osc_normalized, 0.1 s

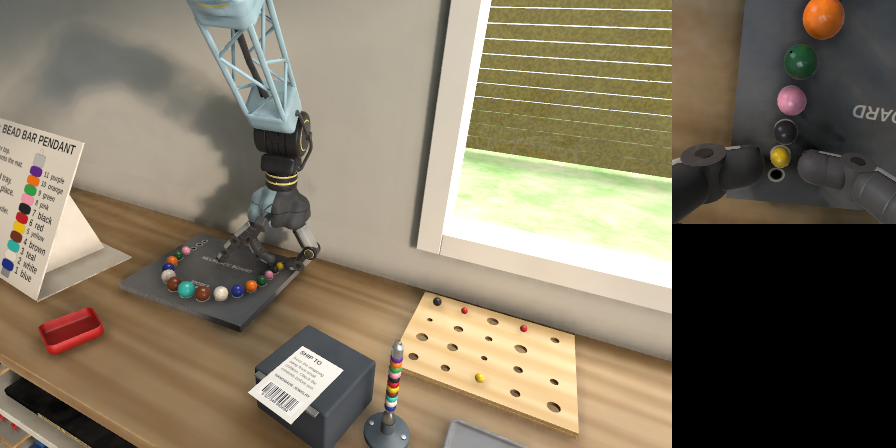R 859 149 24, -1 6 -100, -20 98 6, 21, tips 0 -25 158, 30 114 165, 0 19 161, -30 115 165. Camera 277 -290 480, 79 42 -44, 48 -87 3

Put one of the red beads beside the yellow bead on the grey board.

[-0.001, -0.002, 0.048, 0.000, 0.000, 0.000, 0.57, 0.000, 0.000, 0.000, 0.000, 0.008, -0.006, 0.000, 0.000, 0.000, 0.000, 0.005, -0.007]
